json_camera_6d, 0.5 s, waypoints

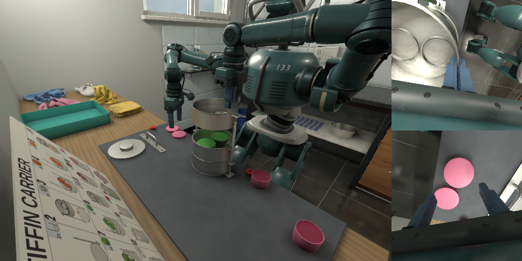R -92 -41 841, -1 89 46, -31 44 -84, 77. L 113 -89 623, -2 88 47, 74 -30 60, 3. Base. Camera 433, 1 -88 -47
{"right": {"position": [-0.092, -0.041, 0.841], "rotation": [0.950, 0.153, -0.271, -0.311, 0.439, -0.843], "gripper": 0.077}, "left": {"position": [0.113, -0.089, 0.623], "rotation": [-0.668, -0.359, 0.651, 0.744, -0.303, 0.596], "gripper": 0.003}, "base": [0.000, 0.000, 0.000]}

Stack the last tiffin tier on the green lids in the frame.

{"right": {"position": [-0.092, -0.042, 0.841], "rotation": [0.951, 0.154, -0.269, -0.309, 0.437, -0.845], "gripper": 0.077}, "left": {"position": [0.113, -0.077, 0.629], "rotation": [-0.669, -0.359, 0.651, 0.743, -0.299, 0.598], "gripper": 0.000}, "base": [0.000, 0.000, 0.000]}
